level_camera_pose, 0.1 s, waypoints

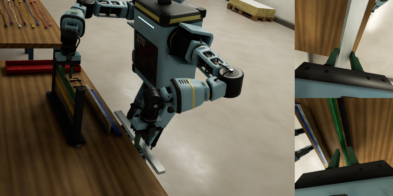R -262 705 1327, 0 100 1, -88 1 -47, 26. L 126 739 937, 0 100 0, 88 0 48, 38. Base. Camera 946, 10 49 87, 98 -20 0
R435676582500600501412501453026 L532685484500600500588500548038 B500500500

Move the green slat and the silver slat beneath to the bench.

R434690582499600500412499453026 L531685484499600500588500548000
